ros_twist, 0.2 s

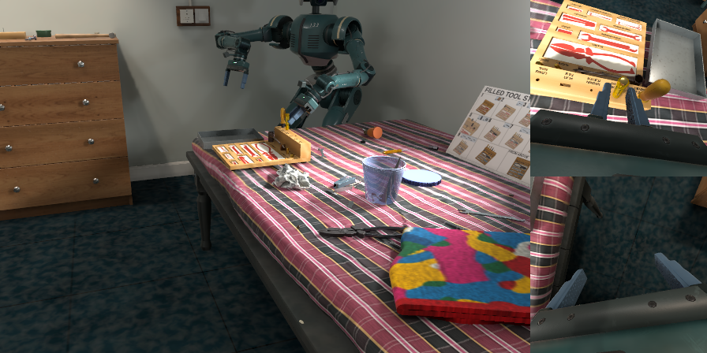R 444 -195 178, 34 0 -94, 0 -100 0, 110. L 672 344 121, 63 -37 -68, -50 -87 1, 25. Base. Camera 2179 1524 575, -71 -62 -34, -66 75 0

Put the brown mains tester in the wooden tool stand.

right_twist: {linear: {x: 0.000, y: 0.000, z: 0.000}, angular: {x: 0.00, y: 0.00, z: 0.00}}
right_gripper: {position: 0.110}
left_twist: {linear: {x: -0.051, y: 0.034, z: 0.085}, angular: {x: 0.00, y: 0.00, z: 0.00}}
left_gripper: {position: 0.025}
cmd_vel: {linear: {x: 0.000, y: 0.000}, angular: {z: 0.00}}
